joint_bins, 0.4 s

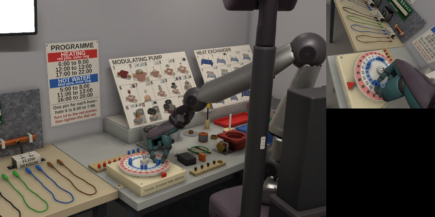R joints -38 -10 11 129 12 25 -14, 273 290 68, 0 0 -100, 59 81 0, 2, tips 15 34 124, 16 57 126, 7 45 63, -10 43 56, -22 42 51. Torso joints 534. Base. Camera -823 703 585, 89 -35 -28, -36 -93 1

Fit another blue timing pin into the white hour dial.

128 128 128 128 128 128 128 16 128 128 128 127 130 128 128 127 130 128 128 131 127 129 130 128 128 128 128
